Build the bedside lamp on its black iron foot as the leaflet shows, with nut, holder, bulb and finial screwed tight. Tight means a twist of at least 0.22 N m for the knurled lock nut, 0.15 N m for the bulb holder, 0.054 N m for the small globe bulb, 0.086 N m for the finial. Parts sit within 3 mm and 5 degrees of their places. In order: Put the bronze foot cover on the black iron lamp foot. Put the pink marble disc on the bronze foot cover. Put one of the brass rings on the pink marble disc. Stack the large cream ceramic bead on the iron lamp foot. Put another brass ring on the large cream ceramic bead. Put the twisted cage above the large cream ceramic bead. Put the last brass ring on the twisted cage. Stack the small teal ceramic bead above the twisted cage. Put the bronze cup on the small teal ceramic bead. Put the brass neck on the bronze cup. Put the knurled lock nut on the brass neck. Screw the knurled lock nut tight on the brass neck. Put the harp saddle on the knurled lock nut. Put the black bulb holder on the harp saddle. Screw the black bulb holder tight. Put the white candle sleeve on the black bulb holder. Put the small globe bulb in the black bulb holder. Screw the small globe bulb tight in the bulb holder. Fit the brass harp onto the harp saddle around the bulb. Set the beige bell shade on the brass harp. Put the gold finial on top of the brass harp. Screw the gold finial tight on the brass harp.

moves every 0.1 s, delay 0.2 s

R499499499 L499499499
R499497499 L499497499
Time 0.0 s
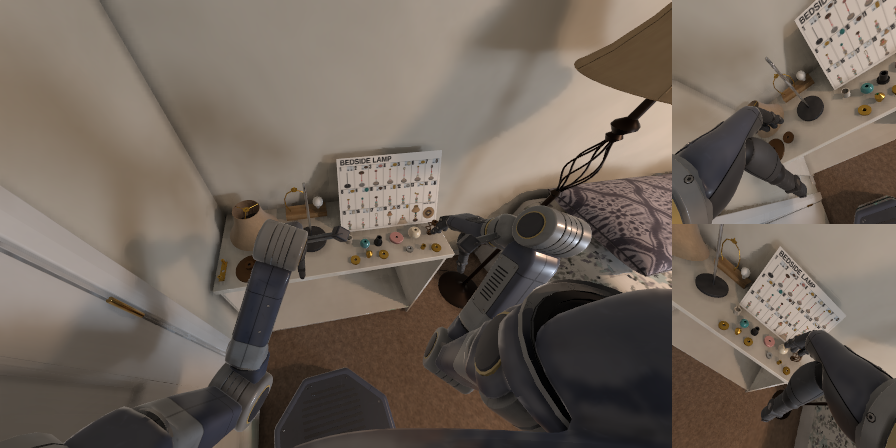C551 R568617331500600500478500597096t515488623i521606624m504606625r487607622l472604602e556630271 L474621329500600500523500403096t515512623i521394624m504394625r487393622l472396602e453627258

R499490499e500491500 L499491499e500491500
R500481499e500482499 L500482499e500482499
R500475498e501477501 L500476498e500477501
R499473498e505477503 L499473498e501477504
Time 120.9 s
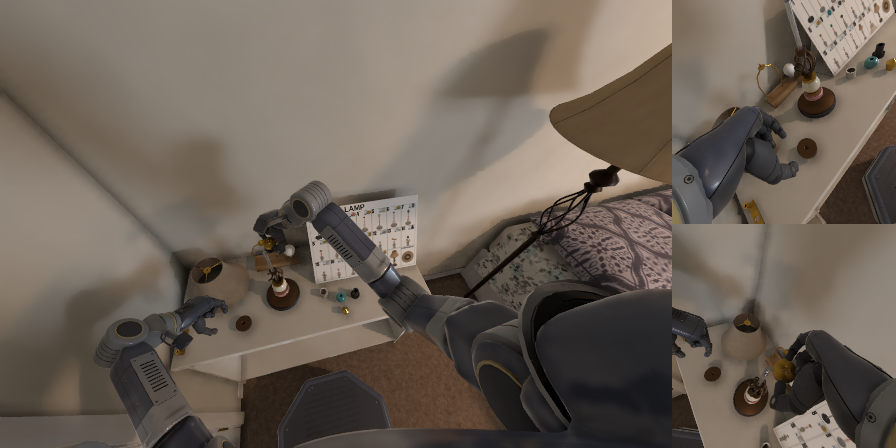C551 R452628340481596479426500568020t517522607i517570608m507545563r490543557l478541551e536620296 L412670303520598496479500402027t515482624i515424626m506456574r490460566l479461560e448632228

R490502488
R494504492
R498506496
R500507499
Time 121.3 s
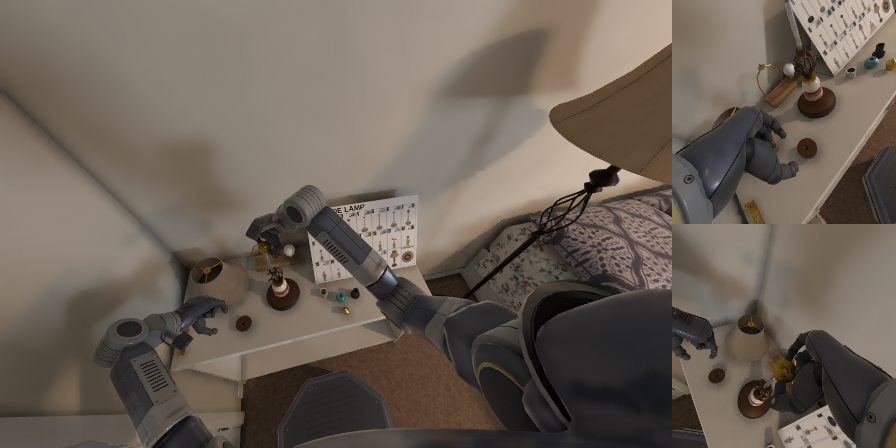C551 R449628337481596479426500567020t517522607i517570608m507545563r490543557l478541551e534620295 L412670303520598496479500402027t515482624i515424626m506456574r490460566l479461560e448632228

R501507499
R501506499
R501504499
R501502499
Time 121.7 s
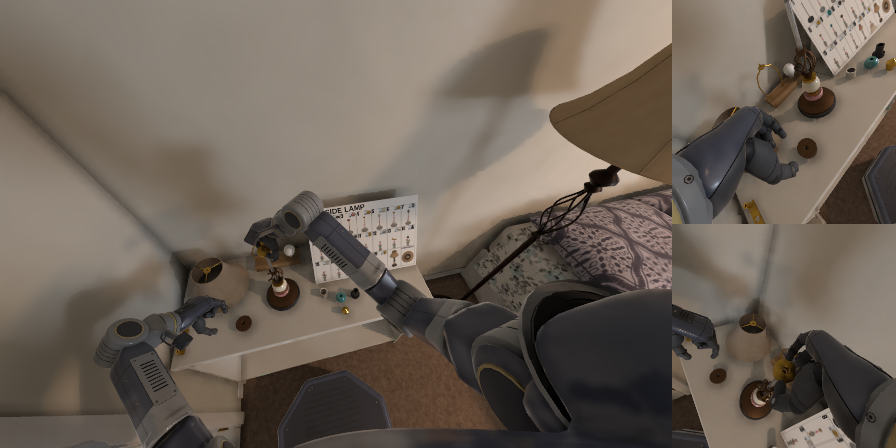C551 R448632336481596479426500567020t517522607i517570608m507545563r490543557l478541551e535621294 L412670303520598496479500402027t515482624i515424626m506456574r490460566l479461560e448632228

hold
hold
hold
R501507499499499501500
R501516499497499503500
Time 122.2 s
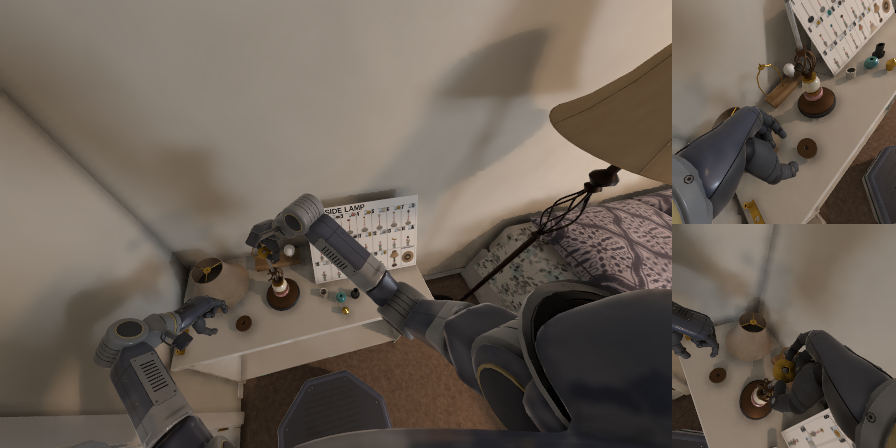C551 R448633336481596479426500568020t517522607i517570608m507545563r490543557l478541551e535621293 L412670303520598496479500402027t515482624i515424626m506456574r490460566l479461560e448632228

R501523499496500504500
R501527499496501504500
R502532499496500504500
R502535499496500504500
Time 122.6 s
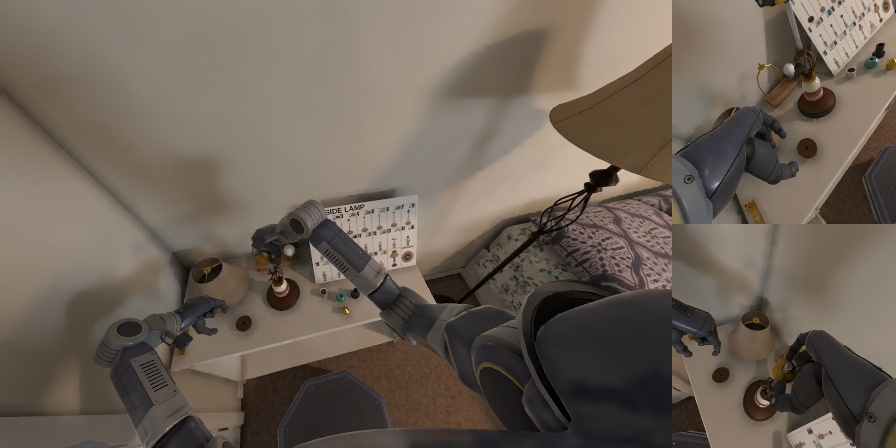C551 R447639336478594476426500567020t517522607i517570608m507545563r490543557l478541551e537623290 L412670303520598496479500402027t515482624i515424626m506456574r490460566l479461560e448632228

R501529500497500503500
R501520500t500504498r500500499
R501513499t500505498i500493498
R501509499t500503499i500495499
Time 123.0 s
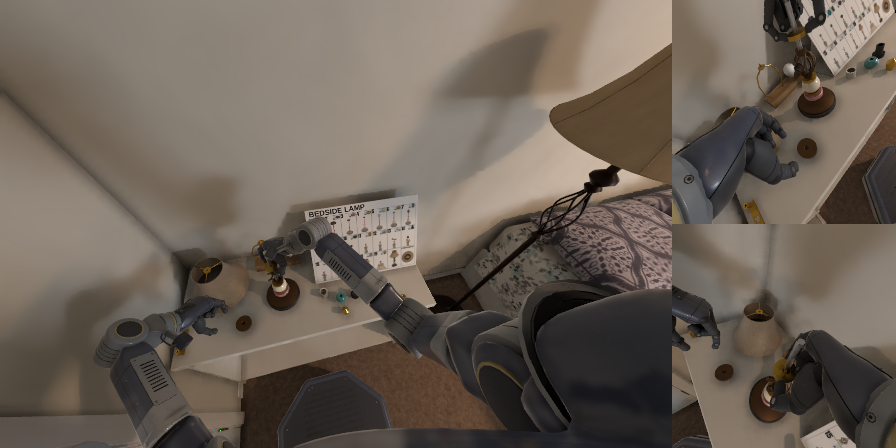C551 R447653336473592470426500567020t517522607i517570608m507545563r490543557l478541551e539626285 L412670303520598496479500402027t515482624i515424626m506456574r490460566l479461560e448632228

R501505499
hold
Ri501494498
hold
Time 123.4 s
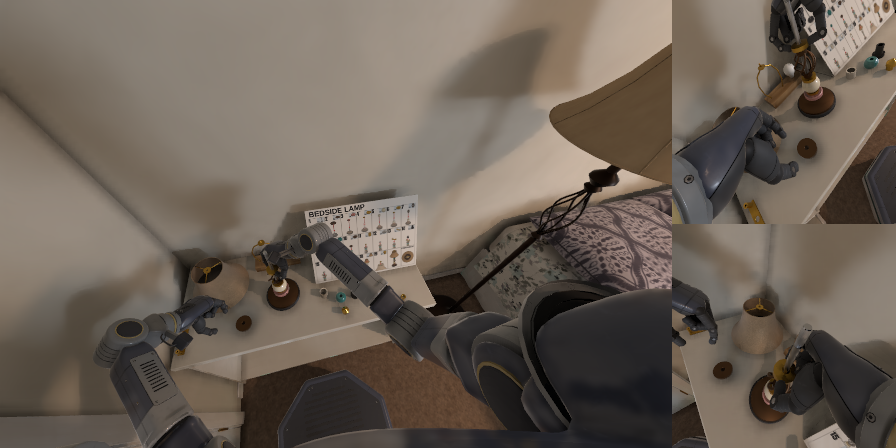C551 R447658336473592470426500567020t517522607i517570608m507545563r490543556l478541551e539626284 L412670303520598496479500402027t515482624i515424626m506456574r490460566l479461560e448632228

Rt500502499i501496499
Rt500501500i500499500
Rt500499500i500501500
Rt500498500i500502500
R501499500t499496500i499503500
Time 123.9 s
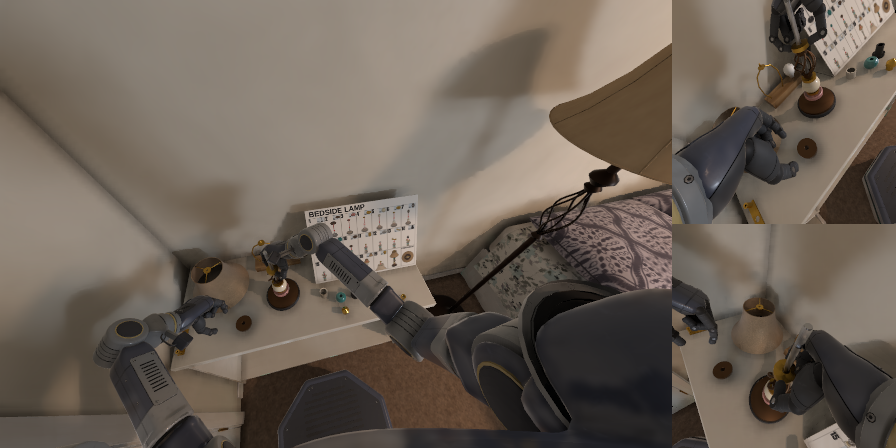C551 R448658336473592470426500567020t517522607i517571608m507545563r490543556l478541551e539626284 L412670303520598496479500402027t515482624i515424626m506456574r490460566l479461560e448632228

R505496504t498496500i499504500
R509492508t499494501i499506499m500499505r500499502l500499501
R513488513t500497500m500500506r500498506l501498505
R516485516m500500506r500499505l500499504
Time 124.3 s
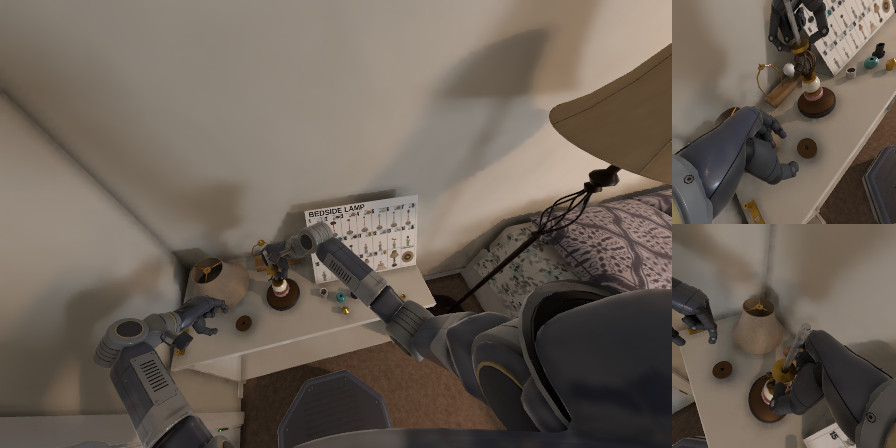C551 R448658337473592470426500567026t516519607i516574608m507545563r490543556l478541551e539626285 L412670303520598496479500402027t515482624i515424626m506456574r490460566l479461560e448632228

R518483518m500500506r500499503l500499503
R518482519r500500502l500500502
R515485515m500499504r500500502
R511489510r500500502
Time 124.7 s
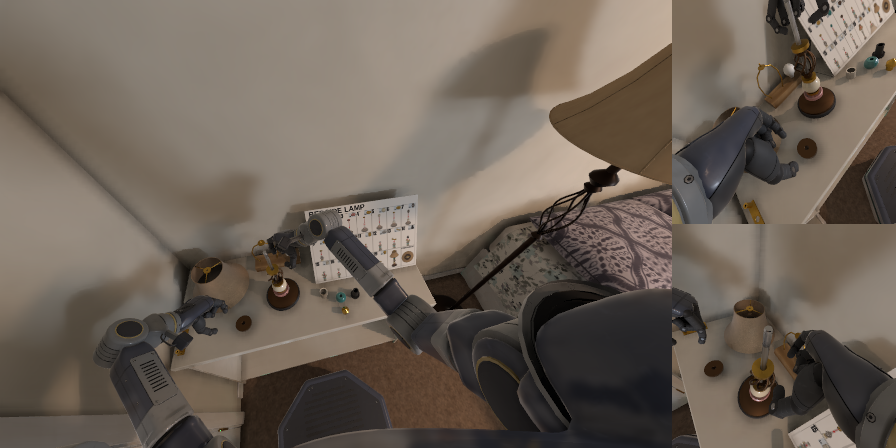C551 R455651344473592470426500567031t516516607i516579607m507545570r490541561l478540555e540625288 L412670303520598496479500402027t515482624i515424626m506456574r490460566l479461560e448632228

R506494504r500500502l500500502
Rr500500502
hold
Rr500500502l501500501
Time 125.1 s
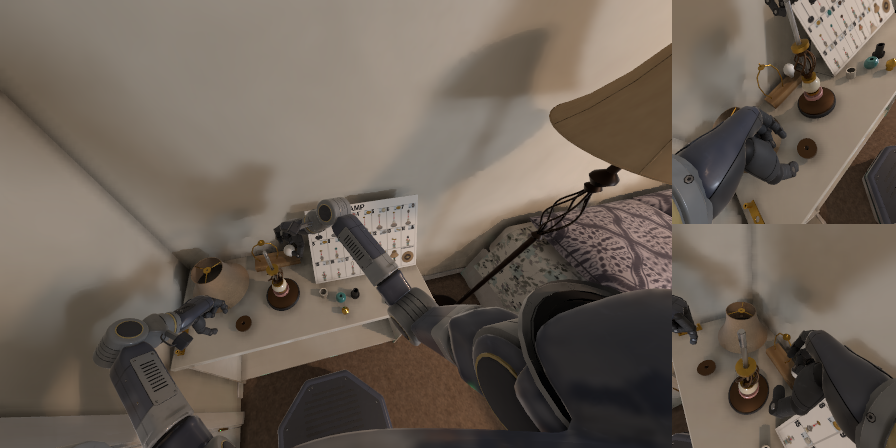C551 R459647349473592470426500567030t516516607i516579607m507544574r490541564l478540557e541623291 L412670303520598496479500402027t515482624i515424626m506456574r490460566l479461560e448632228

Rr500499501
hold
Rt500499501i500501502l500500501
Rt501495508i499506510
Rt502487515i498516516
Rt498478515i500521514
Rt498478508
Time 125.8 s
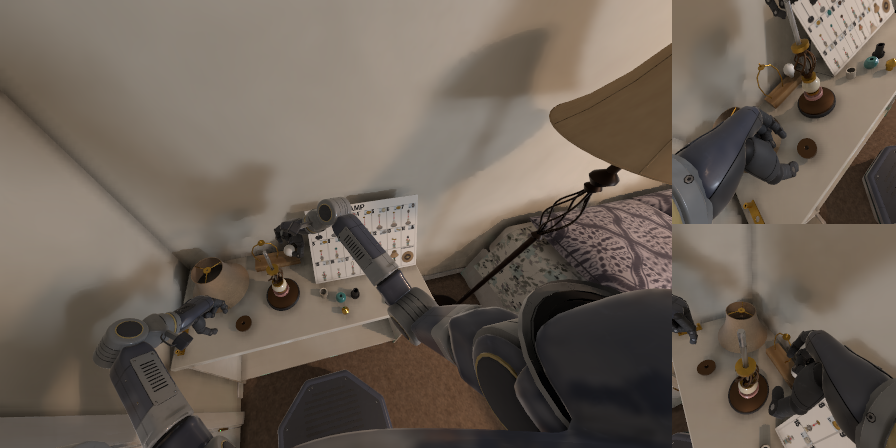C551 R459647349473592470426500567035t517513612i515583614m507544574r490540566l479539560e541623291 L412670303520598496479500402027t515482624i515424626m506456574r490460566l479461560e448632228

Rt499486502i501509500
Rt499494499i500504499
Rt499498499
Ri500503499
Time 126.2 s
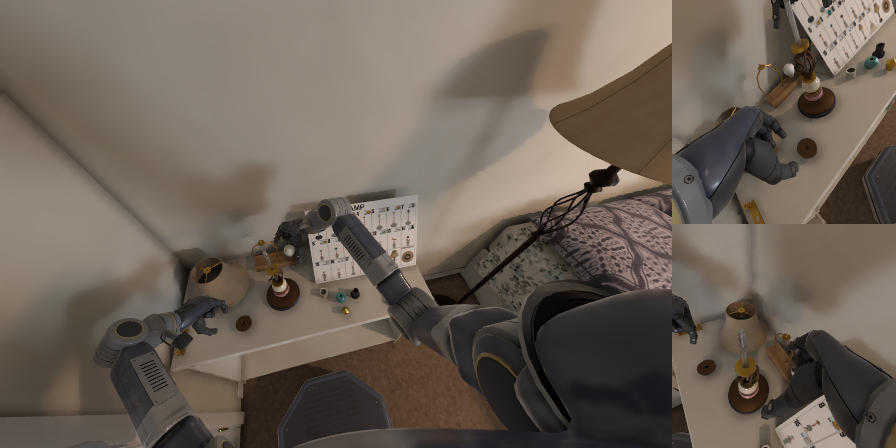C551 R459647349473592470426500567069t516489623i515603625m507544574r490540566l479539560e541623291 L412670303520598496479500402027t515482624i515424626m506456574r490460566l479461560e448632228

Rt500505501i500497501
R506504497t500515502i500488502
R513510494t500517501
R524518489500499500500t500513500i500488500
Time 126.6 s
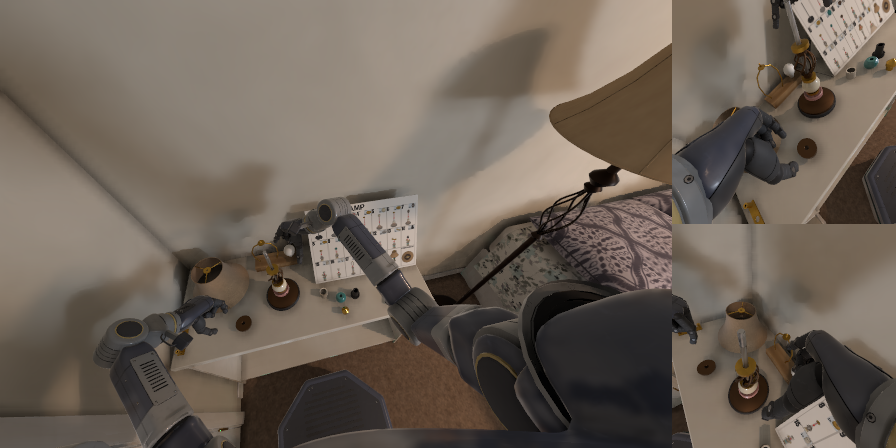C551 R460647349473592470426500567067t515491623i515603624m507544574r490540566l479539560e541623291 L412670303520598496479500402027t515482624i515424626m506456574r490460566l479461560e448632228

R533525485500498500500t500511500i500491500
R538529482501498500500t500507500i500490499
R539531482501498500500t500508500i500498500
R539532482500498499500t501519498i501487500m500500498r500500498l500500498
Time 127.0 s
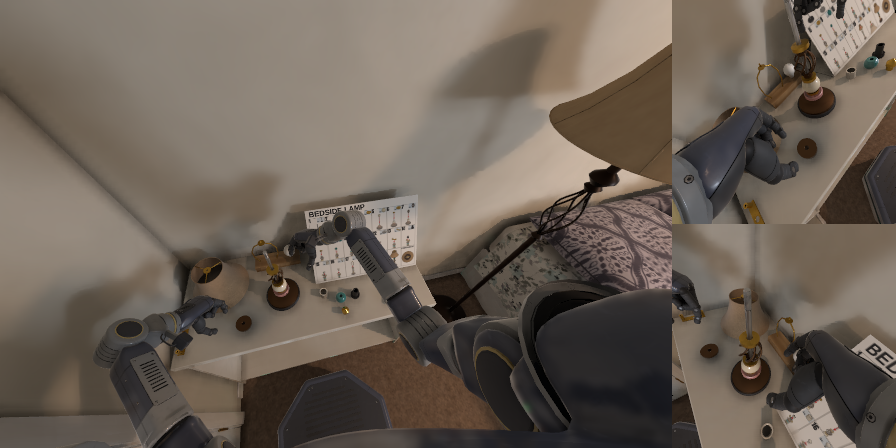C551 R471656344474592470425500566042t515509624i515588626m507544574r490540566l479539560e545628282 L412670303520598496479500402027t515482624i515424626m506456574r490460566l479461560e448632228

R539532482500497499500t500501500i500497500m499500500r499500500l500499500
R539532482501497499500t501510499i501484498m500500498r500500499l500500499
R539532482t500491501i500503500m500500501r500500501l500500501
R538532483500498499500
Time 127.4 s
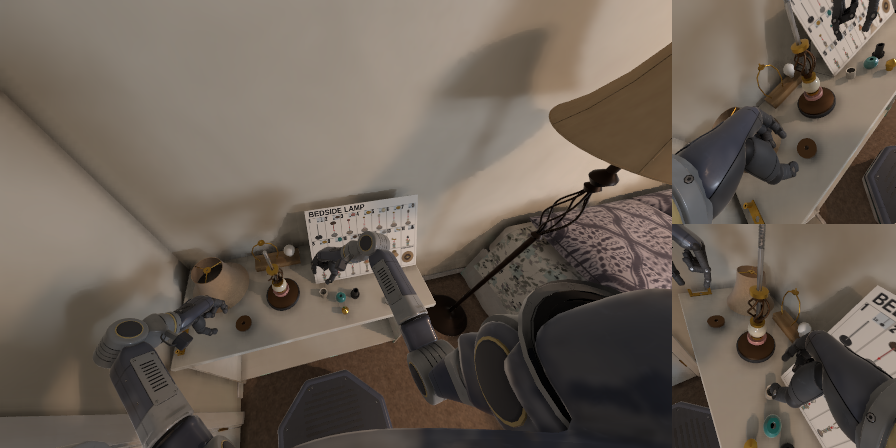C551 R488671336475592470422500563026t515520624i515578626m506543573r490540565l478539559e548631267 L412670303520598496479500402027t515482624i515424626m506456574r490460566l479461560e448632228

R535532485500497499500
R523529492
R509526500
R501517503
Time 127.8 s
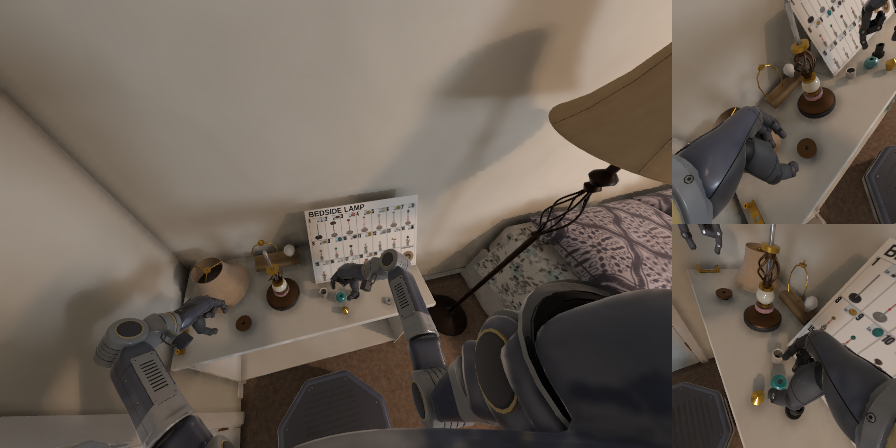C551 R503683330477593470421500561033t515514625i515580626m506543574r490540566l478539560e547632256 L412670303520598496479500402027t515482624i515424626m506456574r490460566l479461560e447632228

R499506502
hold
hold
hold
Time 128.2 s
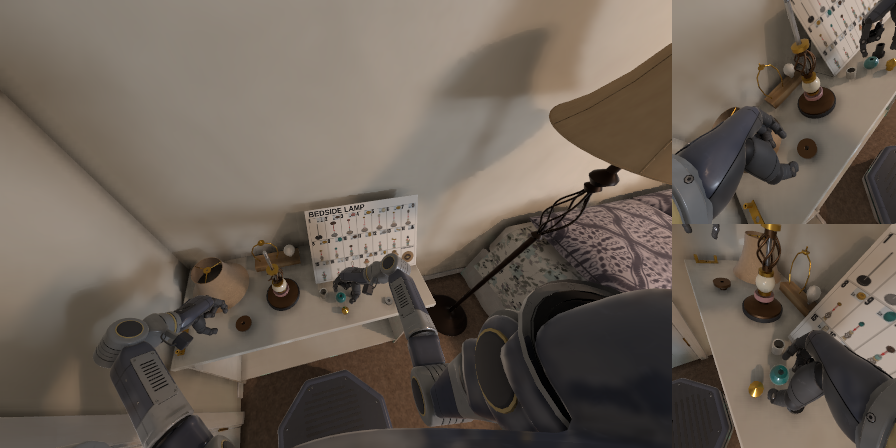C551 R505691331477593470420500561034t515513625i515581626m506544574r490540566l478539560e548632257 L412670303520598496479500402027t515482624i515424626m506456574r490460566l479461560e448632228

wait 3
R500500500
hold
hold
R497504501
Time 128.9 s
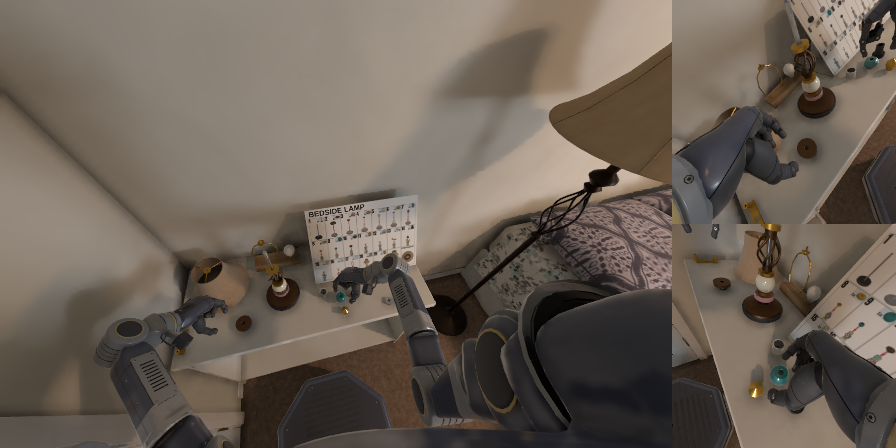C551 R505691331477593470420500561034t515513625i515581626m506544574r490540566l478539560e548632258 L412670303520598496479500402027t515482624i515424626m506456574r490460566l479461560e448632228

R495510504
R496513504
R498514503
R499514501501500500500
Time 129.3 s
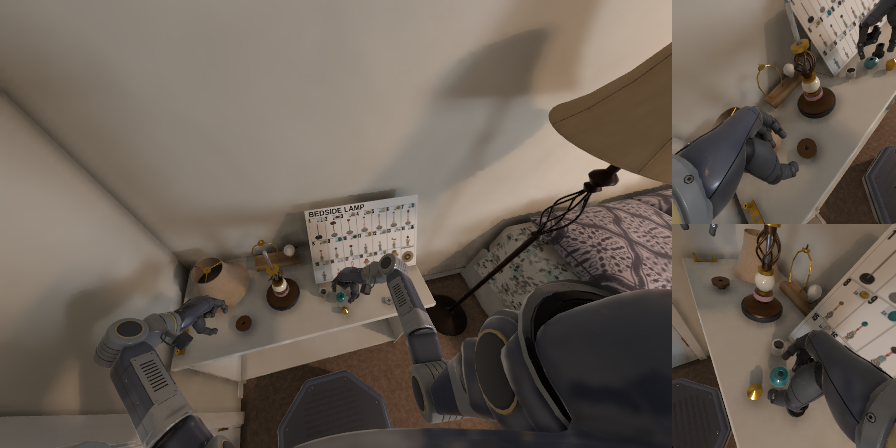C551 R503693332477593470420500561034t515513625i515581626m506544574r490540566l478539560e548632259 L412670303520598496479500402027t515482624i515424626m506456574r490460566l479461560e447632228

R499513500
R500508499
R500503499
hold
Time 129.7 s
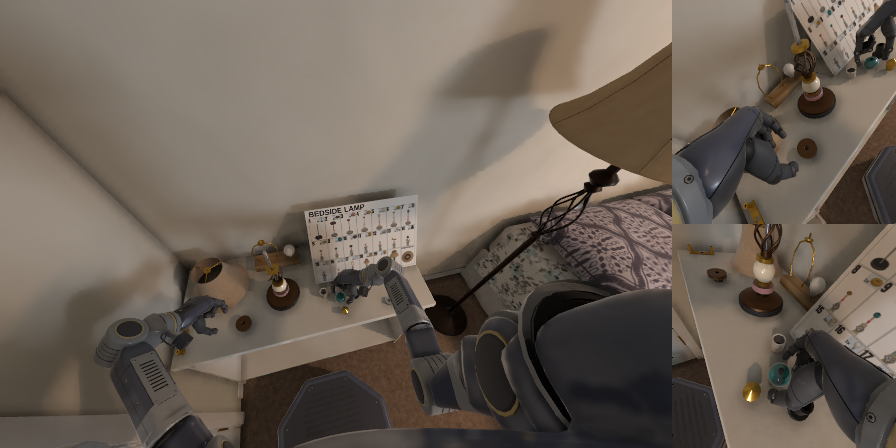C551 R502700333477593470420500560034t515513625i515581626m506544574r490540566l478539560e548632262 L412670303520598496479500402027t515482624i515424626m506456574r490460566l479461560e447632228

hold
hold
Rt500507500i500495500
hold
Ri500495500
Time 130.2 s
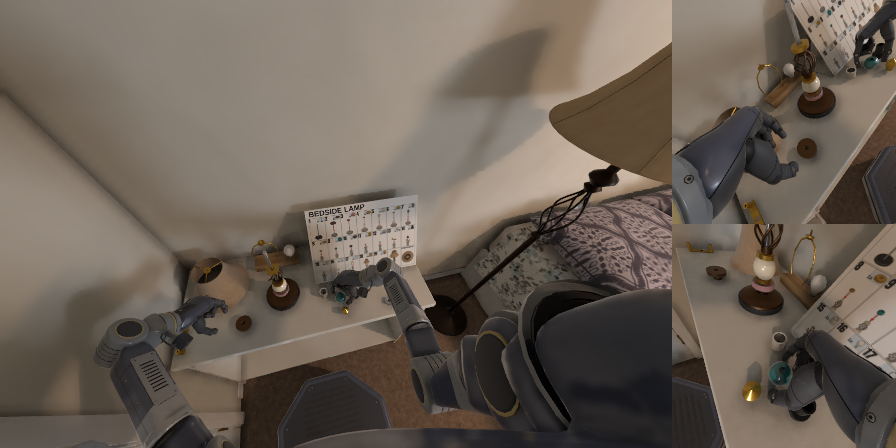C551 R502700333477593470420500560034t515513625i515581626m506544574r490540566l478539560e548632262 L412670303520598496479500402027t515482624i515424626m506456574r490460566l479461560e448632228

Rt500505500i500494500
Rt500504500i500494500
Rt499504500i499494500
Rt500502499i500497499
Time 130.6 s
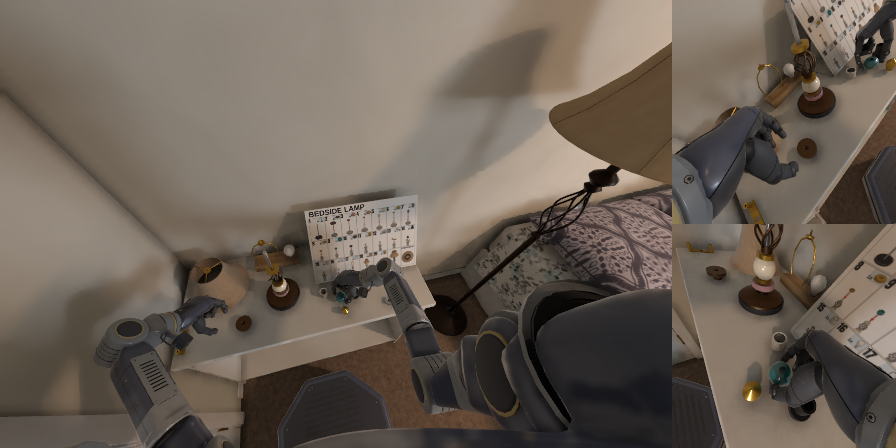C551 R502700333477593470420500560023t516520625i515574626m506544574r490540566l478539560e548632262 L412670303520598496479500402027t515482624i515424626m506456574r490460566l479461560e448632228

Rt500506498i500493498m500500499r500500499l501500499
Rt501510498i502489498m500500497r500500497l501500497
Rt501512498i502488498
R501496500m500500497r500500497
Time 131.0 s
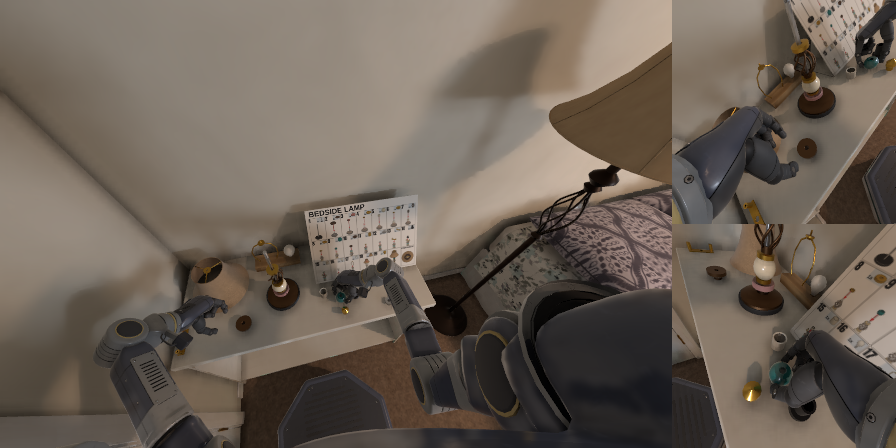C551 R502700333477593470420500560021t515521624i515571625m506544574r490540565l479539559e548632262 L412670303520598496479500402027t515482624i515424626m506456574r490460566l479461560e448632228

R501490499t501512498m500500497r500500497l501500498
R500482499m500500497l501501498
R499474499m500500497r500500497l501501498
R492466501500502500500m500500497r500500497l500500498
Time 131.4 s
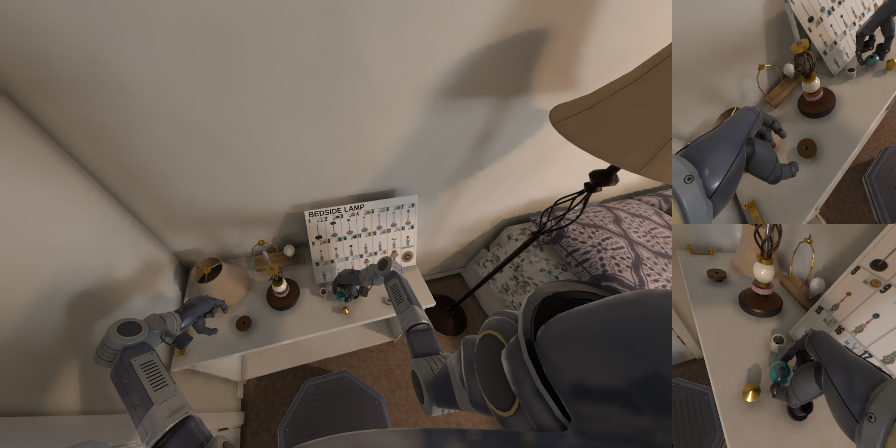C551 R502698333477593470420500560021t515522624i516571626m507544569r490540561l479539556e548632261 L412670303520598496479500402027t515482624i515424626m506456574r490460566l479461560e447632228

R483461502500505500500
R475458503499508500500m500500497r500501498l500500498
R472458504499509500500
R470459504500509500500
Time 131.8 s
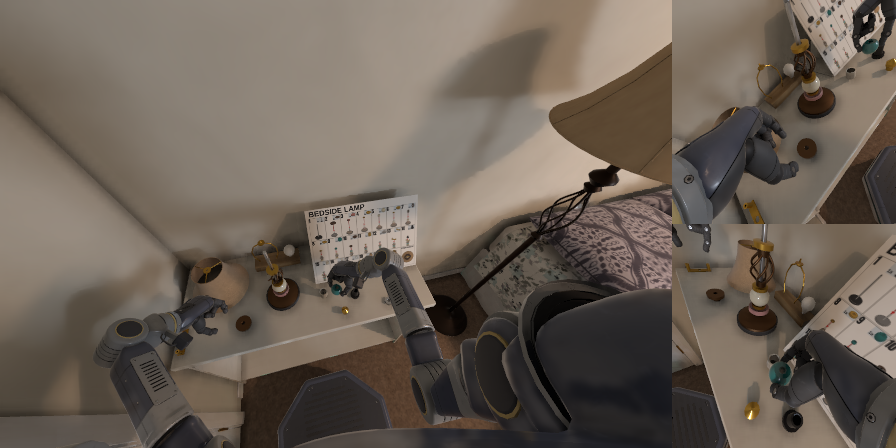C551 R497682334476593472424500565020t515522624i516571626m507544566r491540559l479540554e548632259 L412670303520598496479500402027t515482624i515424626m506456574r490460566l479461560e447632228

R470459504500509500500m500501498r499501499l500501499
R470458504500509501500
R470458504500509501500
R470459503500509500500i500488497r500501499l500501499
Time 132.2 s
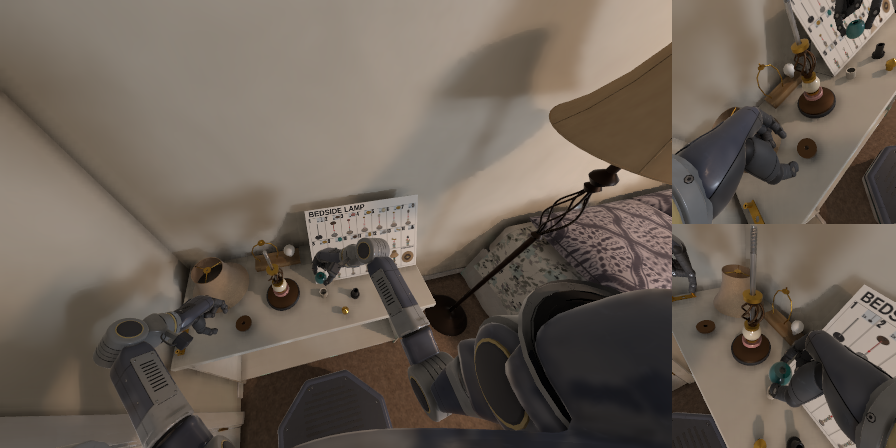C551 R485666336473593474432501573021t515522624i516571626m507544564r490541558l479540552e548632261 L412670303520598496479500402027t515482624i515424626m506456574r490460566l479461560e448632228

R470459503500509500500e497496528
R470458504500510501500e495493533
R471458504500510501500
R471459503500509500500
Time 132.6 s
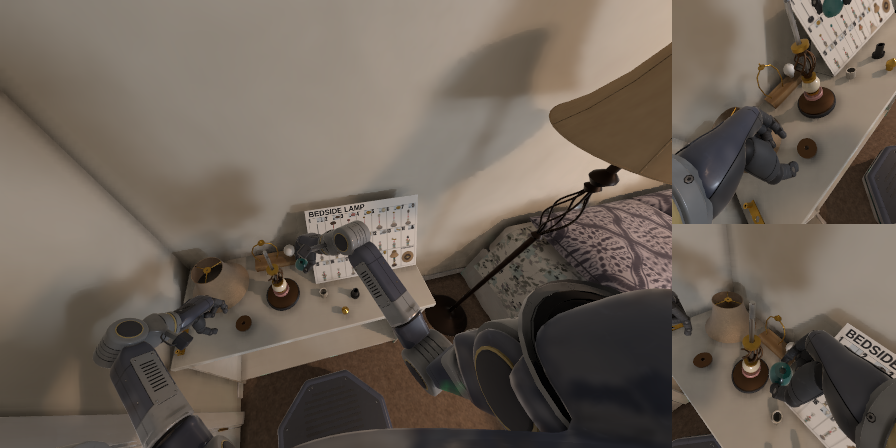C551 R472648338470593479443500582021t515522624i515571625m507545563r490542556l478542551e547631271 L412670303520598496479500402027t515482624i515424626m506456574r490460566l479461560e448632228

R471460503500509500500
R475464503500508500500
R481472502500506500500
R488482501500504501500
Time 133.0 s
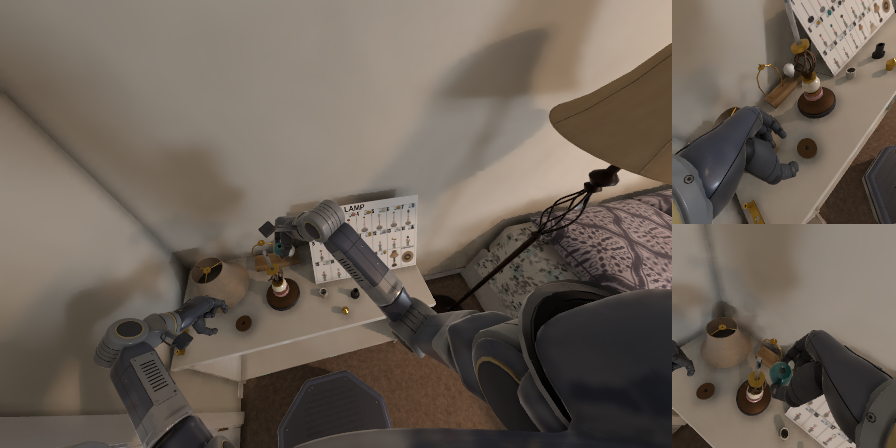C551 R457628340466593484457500590021t516522624i514571625m507545563r490542556l478542551e540626286 L412670303520598496479500402027t515482624i515424626m506456574r490460566l479461560e448632228

R495492500
R500497500
R501499499500500500500
R501499499
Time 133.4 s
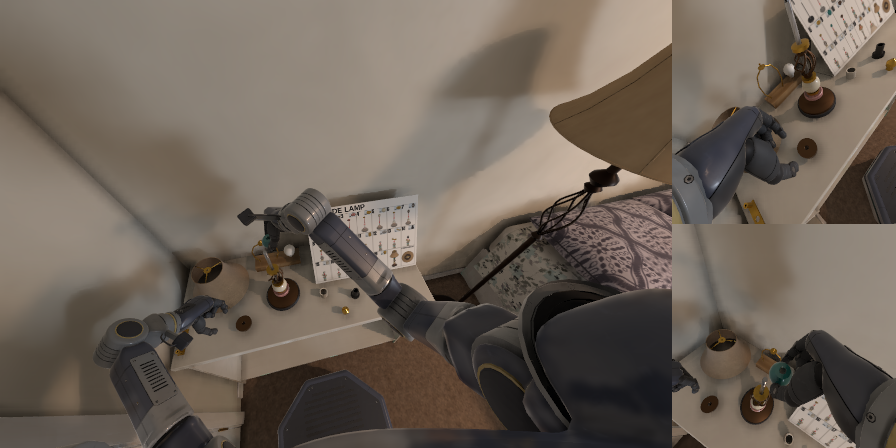C551 R452622341465593485461500592021t516522624i514571625m507545563r490542556l478542551e535622293 L412670303520598496479500402027t515482624i515424626m506456574r490460566l479461560e448632228

hold
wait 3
R502500499t499512498i502489498r500501499
hold
hold
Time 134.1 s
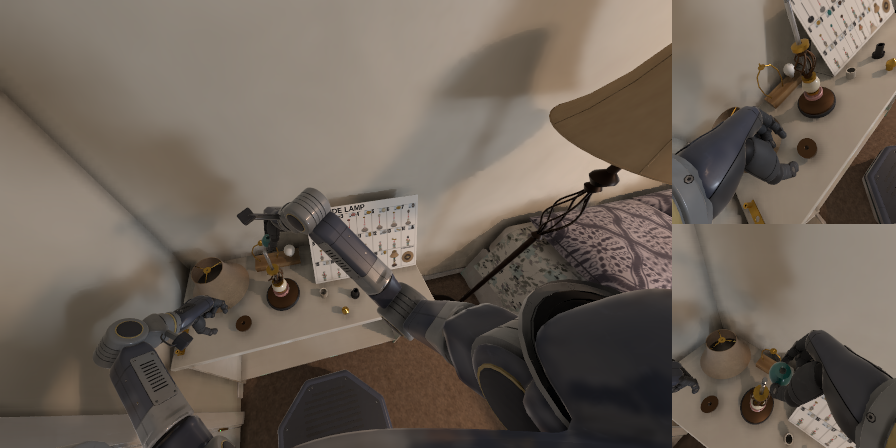C551 R452622341465593485461500592021t516522624i514571625m507545563r490542556l478542551e535622293 L412670303520598496479500402027t515482624i515424626m506456574r490460566l479461560e448632228

hold
R495499492
R490499487
R491502488
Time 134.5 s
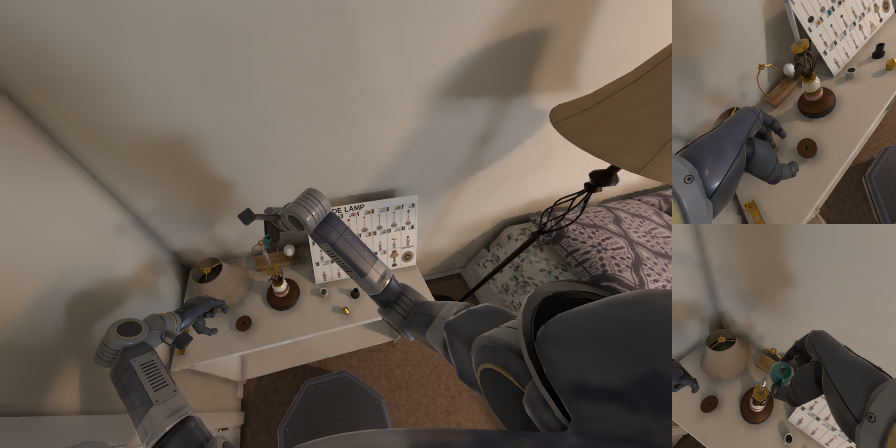C551 R452622341465593485461500592021t514522624i515571625m507545563r490543556l478542551e535622293 L412670303520598496479500402027t515482624i515424626m506456574r490460566l479461560e448632228

R494504492t502512497
R498506496
R500506498
R501507499
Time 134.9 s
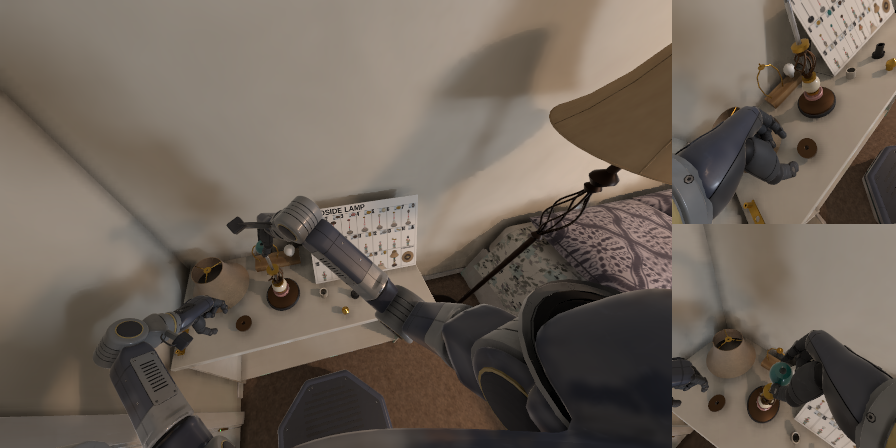C551 R448623337465593485461500592021t514522624i515571625m507545563r490543556l478542551e534622292 L412670303520598496479500402027t515482624i515424626m506456574r490460566l479461560e448632228

R501507499
R501504499
R501501499
hold
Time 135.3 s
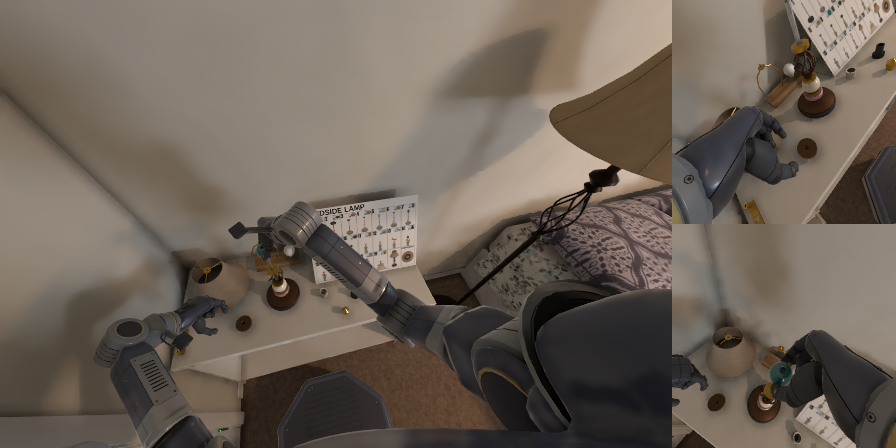C551 R448626336465593485461500592021t515522624i515571626m507545563r490543556l478542551e534623290 L412670303520598496479500402027t515482624i515424626m506456574r490460566l479461560e448632228

R502500500
hold
R501499499
hold
hold
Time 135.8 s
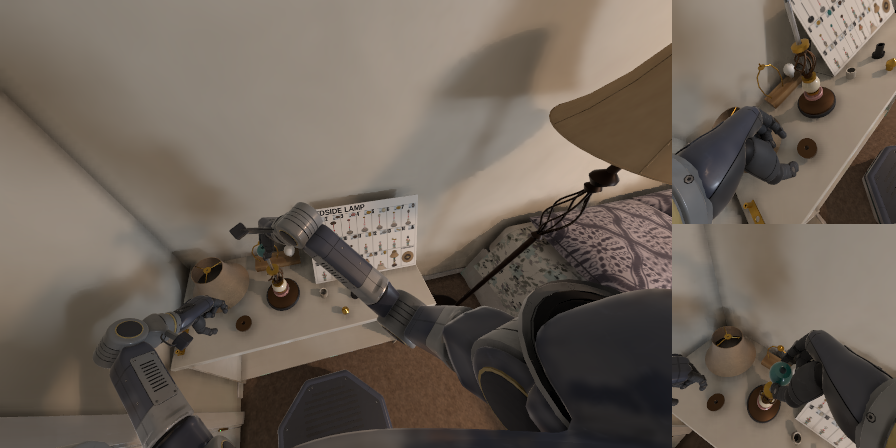C551 R448627337465593485461500592021t515522624i515571626m507545563r490543556l478542551e535623290 L412670303520598496479500402027t515482624i515424626m506456574r490460566l479461560e448632228

R501507499
R501515499
R501521499
R501524499
R501528499
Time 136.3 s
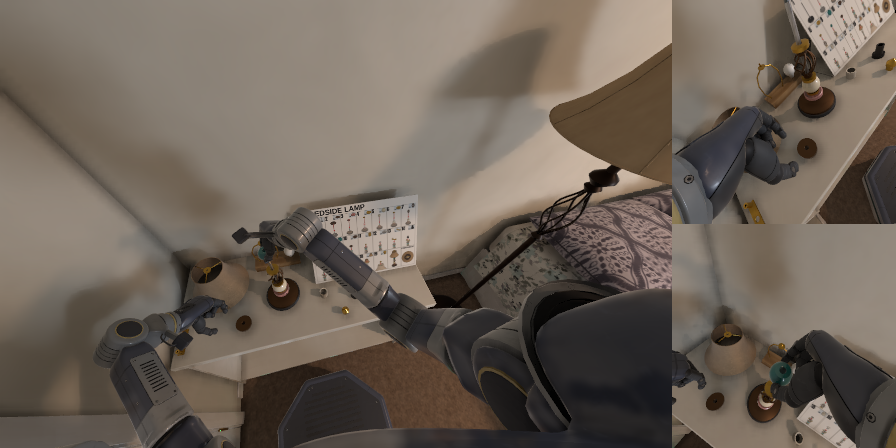C551 R448631336465593485461500592021t515522624i515571626m507545563r490543556l478542551e536624288 L412670303520598496479500402027t515482624i515424626m506456574r490460566l479461560e448632228

R501531499
R501525499
R501517499
R501512499
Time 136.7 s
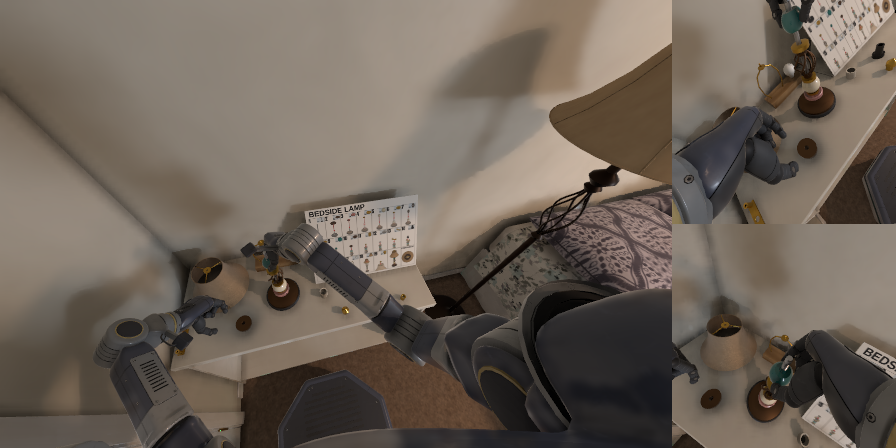C551 R448644337466593485461500592021t515522624i515571626m507545563r490543556l478542551e538627282 L412670303520598496479500402027t515482624i515424626m506456574r490460566l479461560e448632228

R501509499
R501504499
hold
hold
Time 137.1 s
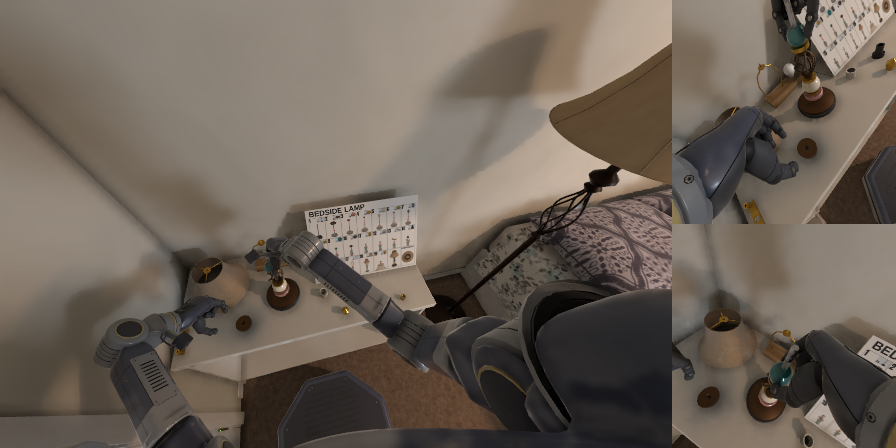C551 R448649337465593485461500592021t515522624i515571626m507545563r490543556l478542551e539628280 L412670303520598496479500402027t515482624i515424626m506456574r490460566l479461560e448632228

Lt500501500i500499500m500500501
Lt500507501i501491501m499499512
Lt500518501i504480501m498491532
Lt500526499i506478500m499463547
Lt500524498i506482498m501441538
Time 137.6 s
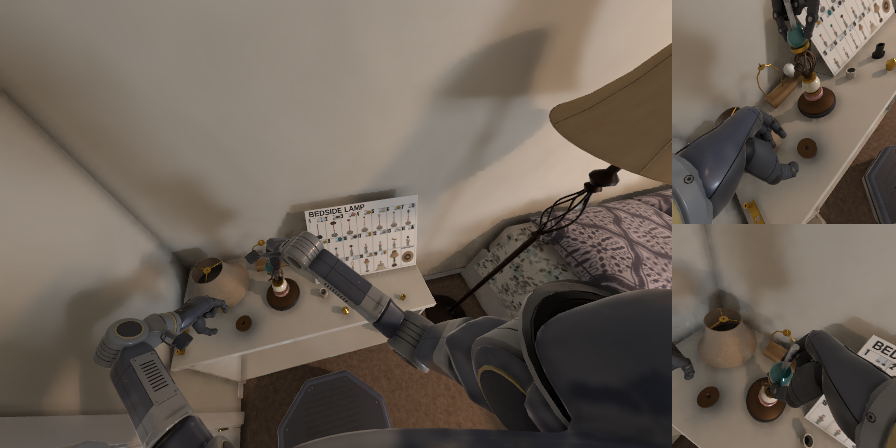C551 R448649337465593485461500592021t515522624i515571626m507545563r490543556l478542551e539628280 L412670303520598496479500402029t515483625i515422626m506457577r490460566l479461560e448632228

Li505488498m502453519
Lm502471502
Lm500488499
hold
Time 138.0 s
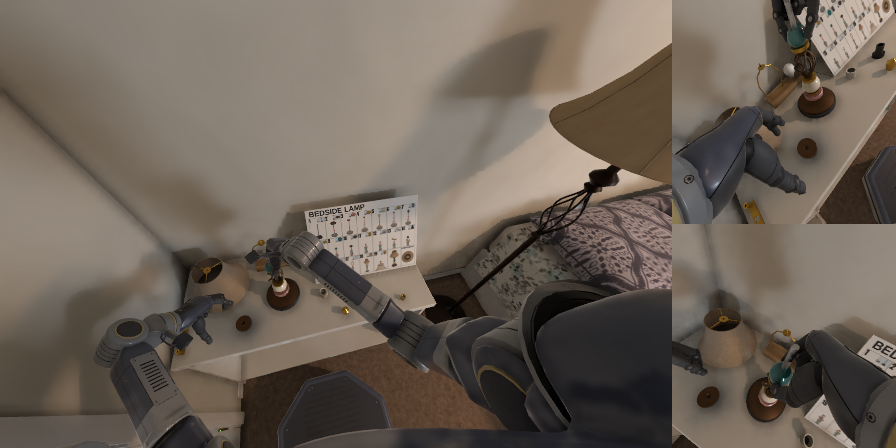C551 R448649337465593485461500592021t515522624i515571626m507545563r490543556l478542551e539628280 L412670303520598496479500402094t515510623i522397625m506405626r490460566l479461560e448632228

Rt501509499i502490498 L501500499t500492502i500503501m500504500
Rt500503499i500496499 L505504499501500502500t500483501i500512500m500512500
Rt500499500i500501500 L510509499501499504500t500484501m500512500
Rt500498500i499502500 L517517498501497508500t500488500i501509499m500512500e498495463
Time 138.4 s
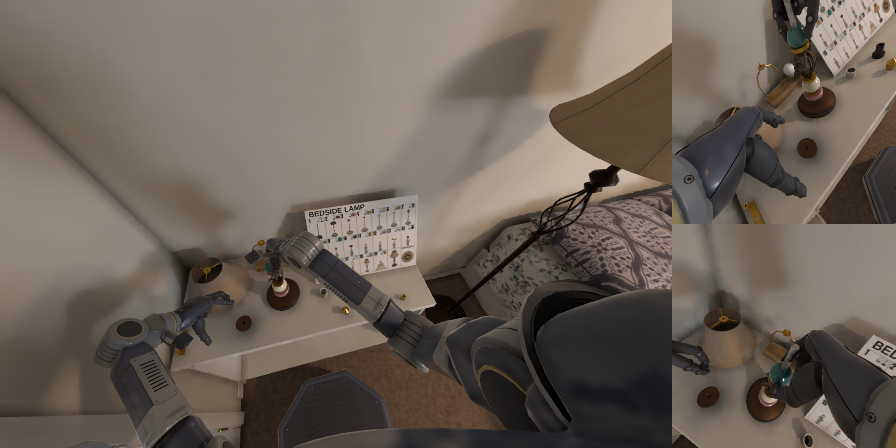C551 R448649337465593485461500592021t515522624i515571626m507545563r490543556l478542551e539628280 L412671303520598496479500402096t515511623i523397625m506395625r490460566l479461560e448632228

R502499499t500497500i500503500 L522523498502495511500m500505500e494491453
R507496502t500496500i500504500 L522526500502495511500i500505500m500505500
R514491505t500493500i500508500m500499505r500499502l500499501 L518527504502496509500t500496500i500502500m500501500
R521486508m500499506r500498506l501498505 L509524507502498506500t501492500i500504500m500503500r500500499l500500499
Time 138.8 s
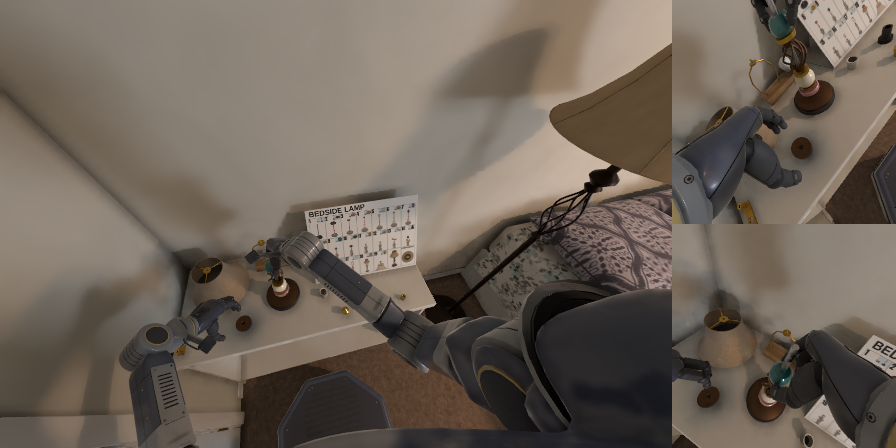C551 R448649336465593485461500592024t515520624i515573626m507545563r490543556l478542551e540628280 L417677302512599498482500402071t515495624i524409625m506409625r490460566l479461560e447630213

R527483511m500500506r500499505l500498504 L500518508501499503500t500499500i500502500m500501500r500500501
R535484510501498499500m500500506r500499507l501498504 L497510506t500502500m500502500l500501500
R542488507501495497500m500500505l500499504 Lr500500501l500500501
R545499501502492495500m500500504r500499504 L500500499
